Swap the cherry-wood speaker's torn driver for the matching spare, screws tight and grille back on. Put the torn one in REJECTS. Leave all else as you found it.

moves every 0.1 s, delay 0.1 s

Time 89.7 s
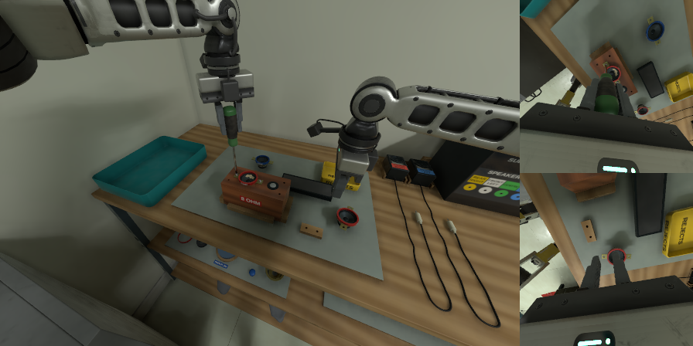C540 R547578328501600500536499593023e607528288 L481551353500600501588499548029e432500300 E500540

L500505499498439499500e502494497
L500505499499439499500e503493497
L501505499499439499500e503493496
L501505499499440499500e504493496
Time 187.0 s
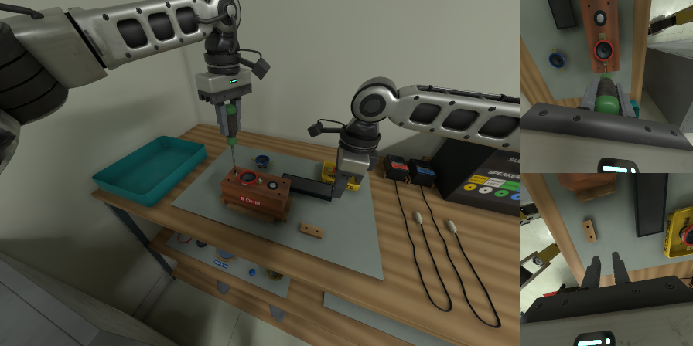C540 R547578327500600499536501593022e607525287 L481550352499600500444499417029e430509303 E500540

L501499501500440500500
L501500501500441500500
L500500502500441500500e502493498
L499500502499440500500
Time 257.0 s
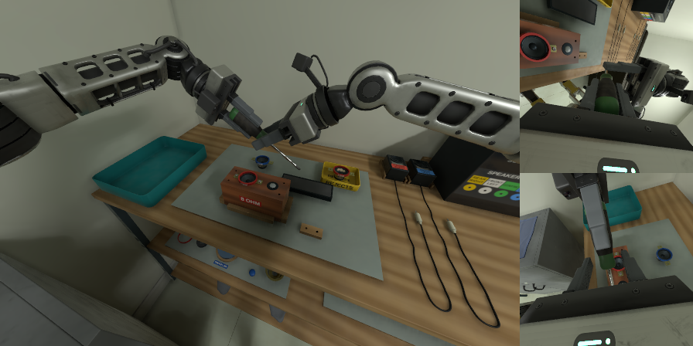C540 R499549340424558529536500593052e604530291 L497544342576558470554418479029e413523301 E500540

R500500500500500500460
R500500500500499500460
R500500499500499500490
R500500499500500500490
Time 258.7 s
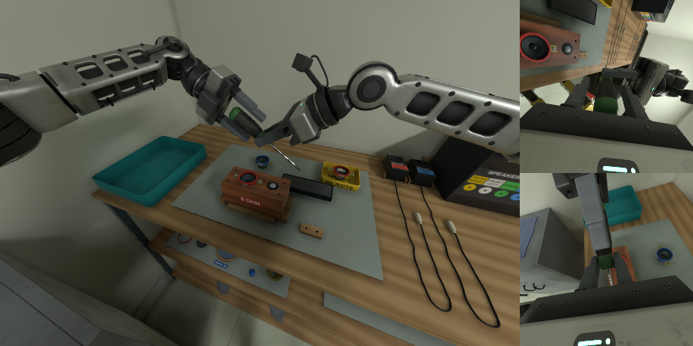C540 R499549340424558529536500593026e604530291 L497544342576558470554418479058e413523301 E500540

L468477513501500501500
L461477516502500504540
L462487517504500509540
R501500502499501500500 L466500516505500515535
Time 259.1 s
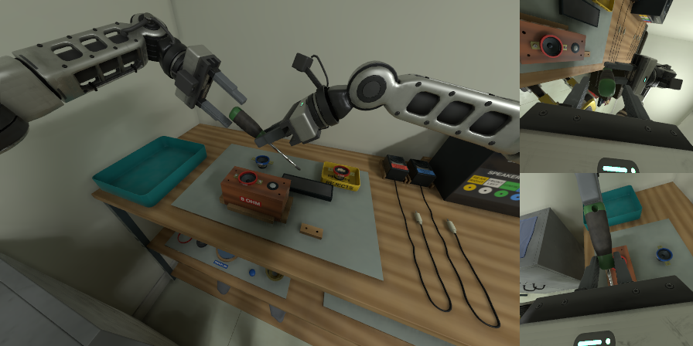C540 R500549340424558529536500593026e604530291 L484536347575560471556420478075e412519300 E500540

R505501511496504498500 L471510515506500518500
R509502520493508496500 L476514513507500518500
R512505527489513495500 L477515513507500518500
R515507530487517494500 L476514513507500518500
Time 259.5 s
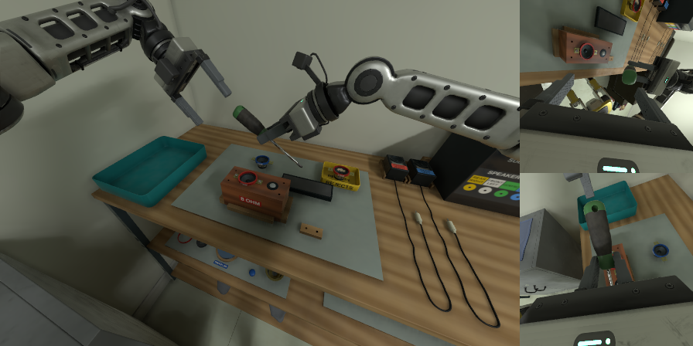C540 R501549345428562530542504591026e602529292 L471538353558578477573438472110e415514300 E500540

R515507529486519493500 L476514513507500518500
R514508526487521493500 L476513513507500518500
R513507524488521494500 L476513513507500518500
R513508523489521494500 L476512513507500518500
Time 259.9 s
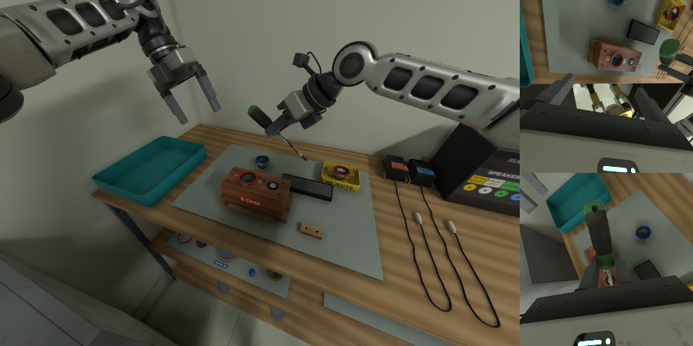C540 R508553357444575534566516573026e596524296 L461544359535593486587463466110e419510300 E500540

R512509522490522493500 L477512513507500517500
R512509521491522493500e479486508 L478512513507500517500
R512510521492523494500 L481509511506500514500
R513510520493523494500 L487505507504500509500e502495499
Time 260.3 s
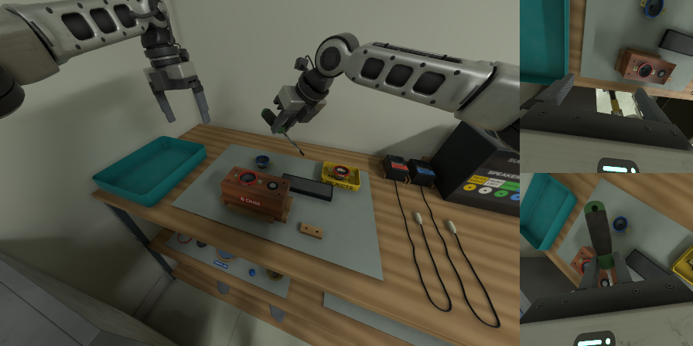C540 R513557367463586536587518545026e587519300 L450550365509600496593490464110e421508300 E500540

R512512520494523494500 L493502503502500505500
R511514520495523494500 L498501501
R512517519497524494500
R512519518498524494500
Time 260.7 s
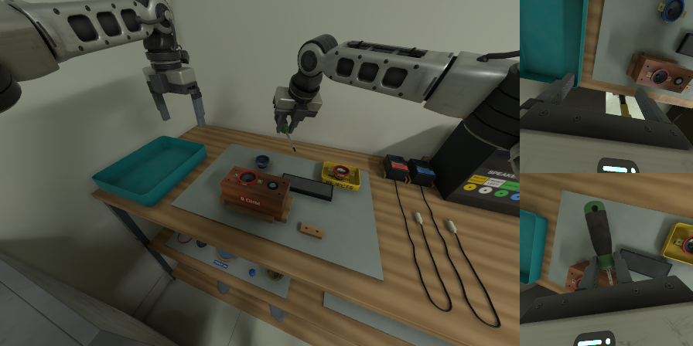C540 R518562376484592537599513510026e576517304 L446551367500600500593500464110e421507300 E500540

R511523517498523494500
R509526515499522494500
R507525510500518495500
R504520505501513496500
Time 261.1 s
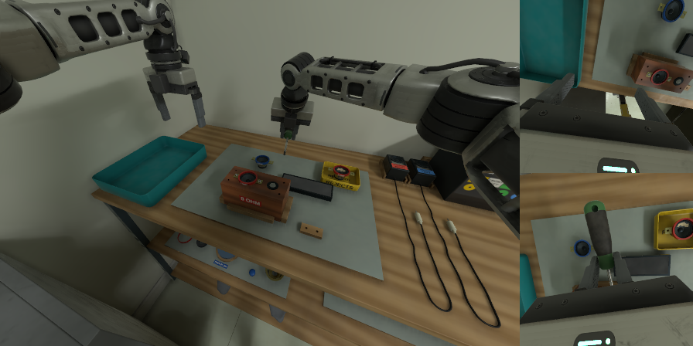C540 R523570383503593536598505479026e564521307 L447551367500600500593500464110e421507300 E500540

R502511501
hold
R500500500500500500500
hold
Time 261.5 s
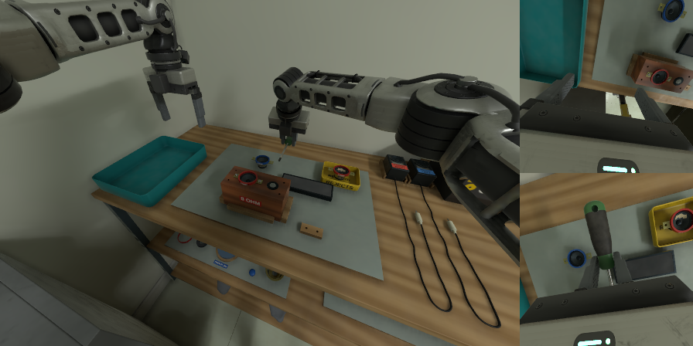C540 R524577385514592536593500463026e560524308 L447551367500600500593500464110e421507300 E500540

hold
B500500501
B500500509
B500500523
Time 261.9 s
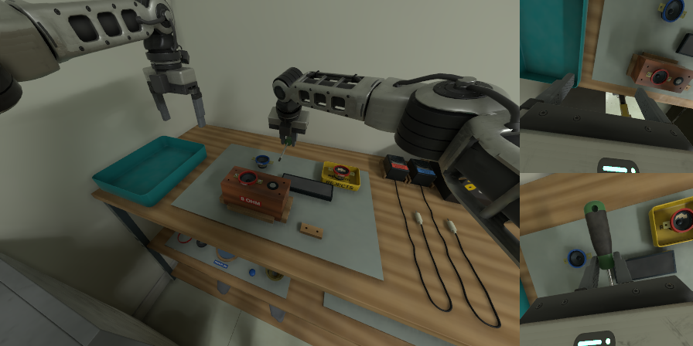C540 R524578385514592535593500463026e560524308 L447551367500600500593500464110e421507300 E500540

R498500499 L498500500 B500500540
B500500553
R498499500 L498500499 B500500563
B500500567
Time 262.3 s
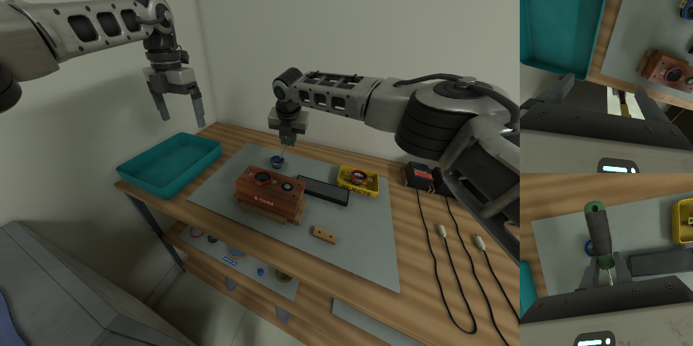C540 R524578385514593535593500463026e557524309 L446551367500600500593500464110e419507298 E500540

R499500500 B500500567
R500500500 B500500563
B500500554
B500500541
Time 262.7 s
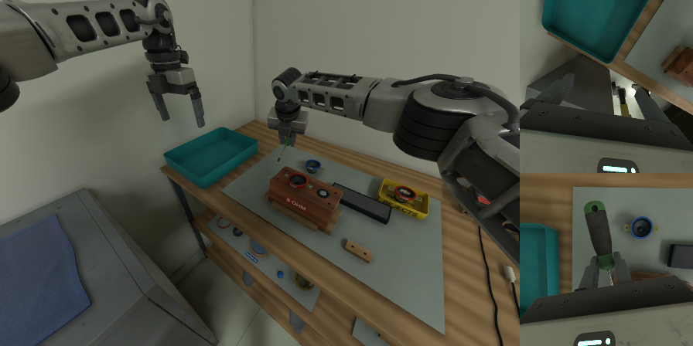C540 R524578385514593535593500463026e559524308 L446551366500600500593500464110e421507300 E500540

B500500526
R502499500
R503500500 L502500501
hold
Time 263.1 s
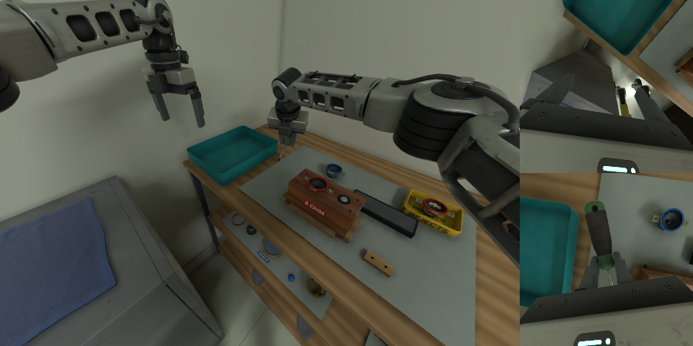C540 R524578385514592535593500463026e559524308 L446551366500600500593500464110e421507300 E500540

L501500500
hold
hold
hold
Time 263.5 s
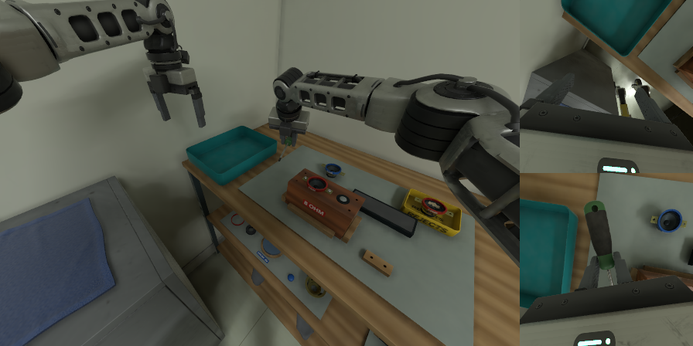C540 R524578385514592535593500463026e560524308 L447551367500600500593500464110e421507300 E500540

R501502505
R501508508
R497523504
R492538497501499500500
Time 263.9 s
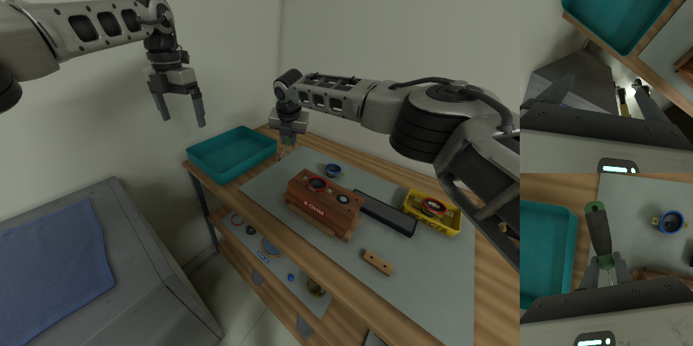C540 R525579387514593535593500463026e558525308 L447551367500600500593500464110e421507300 E500540

R493546495
R496545497500499500500
R498538499
R499530499
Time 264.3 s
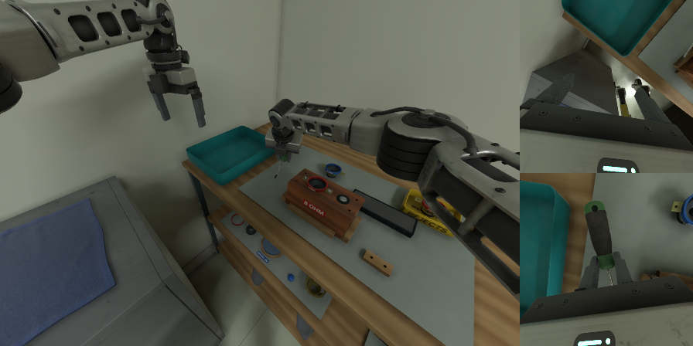C540 R522597386513592536593500465026e556535308 L447551367500600500593500464110e421507300 E500540

R500522500e495510499
R500517500e495506499
R500511500
R500508500
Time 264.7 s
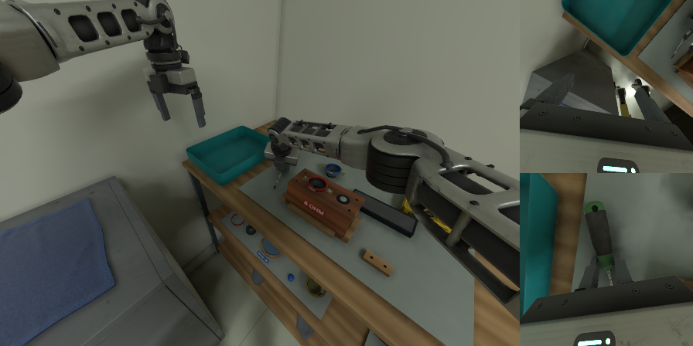C540 R522608386513592536594500465026e554540308 L447551367500600500593500464110e421507300 E500540

hold
hold
hold
R500500500500500500524
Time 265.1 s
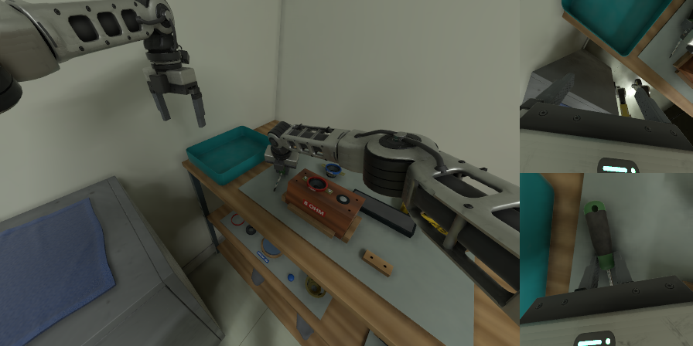C540 R522610386513592536594500465026e553542308 L447551367500600500593500464110e421507300 E500540

hold
hold
hold
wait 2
R500489499
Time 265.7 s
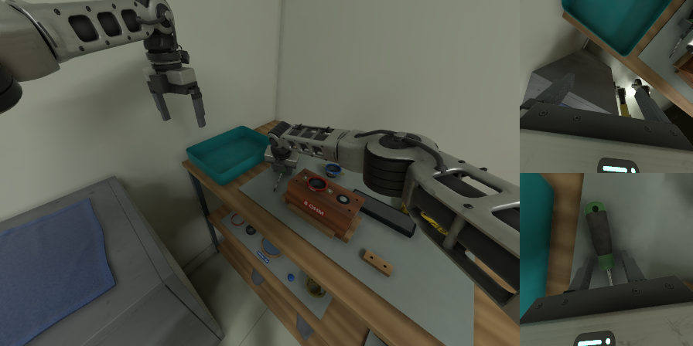C540 R522610386513592536594500465050e553542308 L447551367500600500593500464110e421507300 E500540

R500477499500499500500
R501466499497492498500
R502462497494485496500
R504462494492478495500
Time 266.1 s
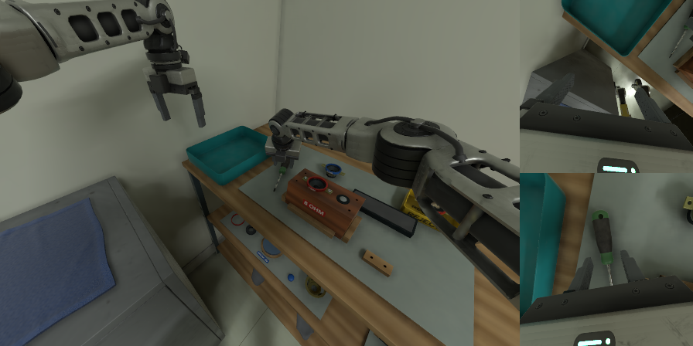C540 R522599385512593534596497473050e556537308 L447551367500600500593500464110e421507300 E500540

R508464491490473494500
R511466488489471494500e513479498
R513469486490472495500e516479497
R513475486493478497500
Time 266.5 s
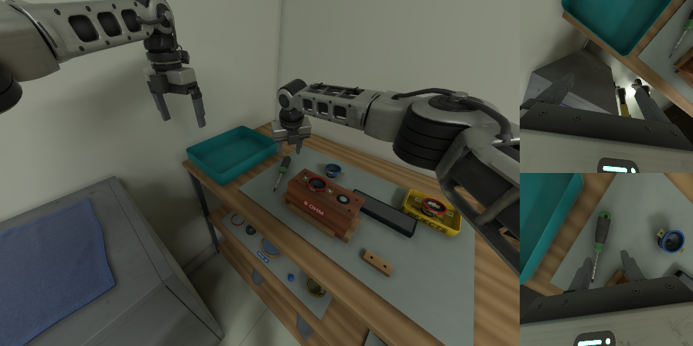C540 R526584381508596525598488513050e561528308 L447551367500600500593500464110e421507300 E500540

R512483487495485498500
R507491492497492499500
hold
hold
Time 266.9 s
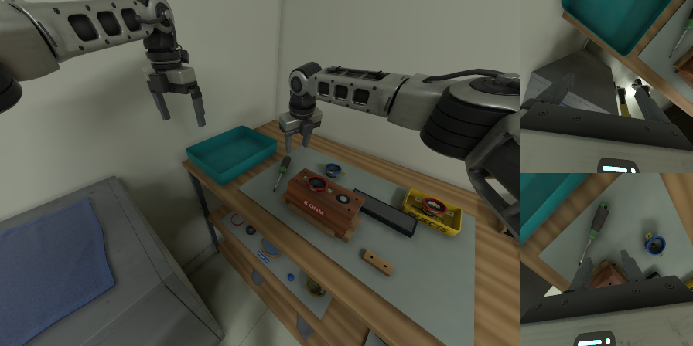C540 R530577376506598520594487533050e568523307 L447551367500600500593500464110e421507300 E500540

hold
B500500499
B500500491
B500500476
R502500500 L502500500 B500500460
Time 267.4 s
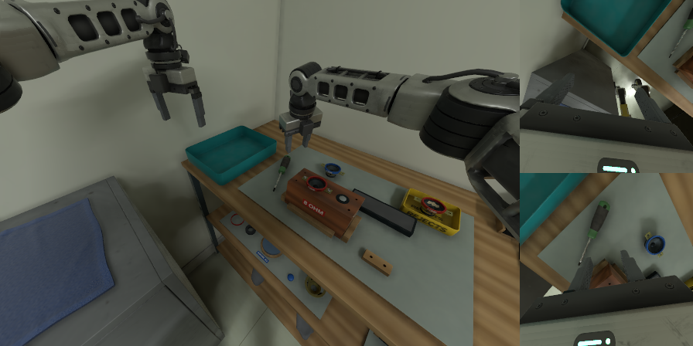C540 R530577376507598520594487533050e568523307 L447551367500600500593500464110e422507300 E500540

R503500500 B500500447
R502500500 L502500500 B500500438
B500500433
B500500432
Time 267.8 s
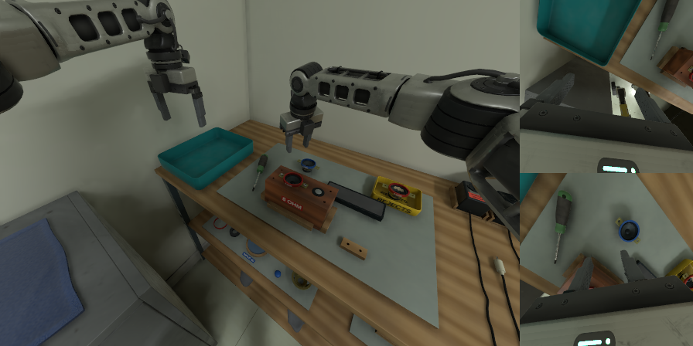C540 R530577376507598520594487533050e569523306 L447551367500600500593500464110e422507300 E500540

B500500437
B500500446
B500500459
R499500500 B500500474
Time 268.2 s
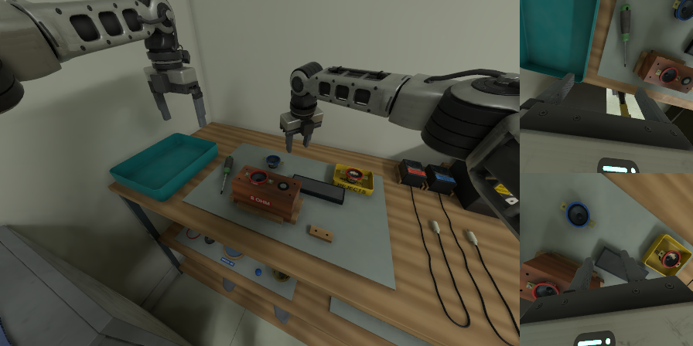C540 R530577376506598520594487533050e570523305 L447551367500600500593500464110e423507302 E500540

L498500500
R498500500
L498500500
hold
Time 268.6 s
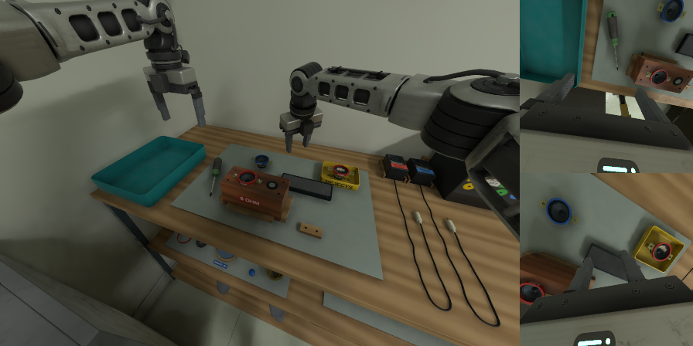C540 R530577376506598520594487533050e568523306 L447551367500600500593500464110e421507300 E500540

hold
R505501493498493499500 L500500500
R510502486495485499536
R514505482493477499500
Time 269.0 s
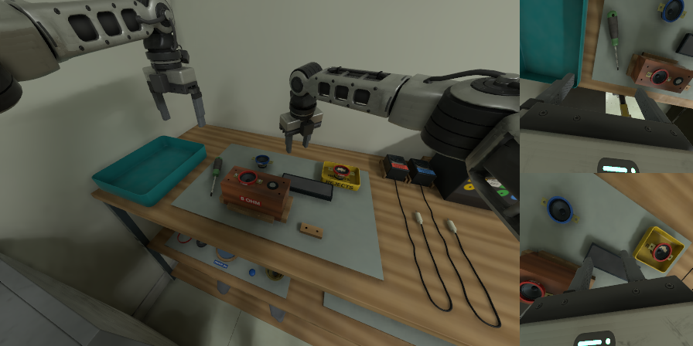C540 R530577376506598520593487534050e570523306 L447551367500600500593500464110e421507300 E500540

R515510481492472499500
R513513482491470499500
R511516483491469500500
R509519486492470501500e510508497
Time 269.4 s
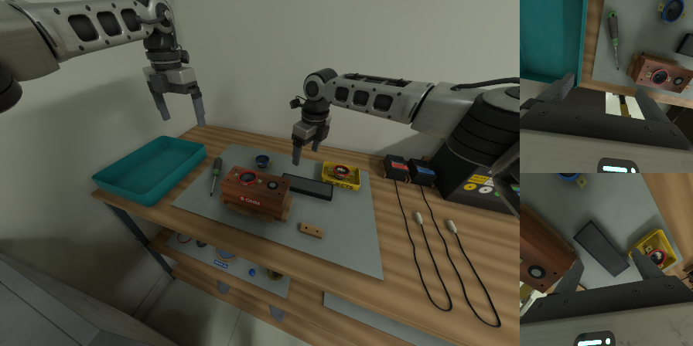C540 R536580368503599511575491566086e578525304 L447551367500600500593500464110e421507300 E500540

R508522489493473501500
R505521493496481501500
R502518496498490500500
R501510499499496500500
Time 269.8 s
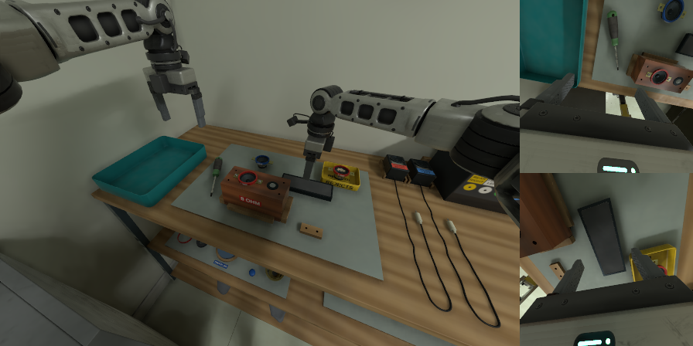C540 R540590362499600500539500592086e582530303 L447551367500600500593500464110e421507300 E500540

R500503500
hold
hold
hold
R499511501
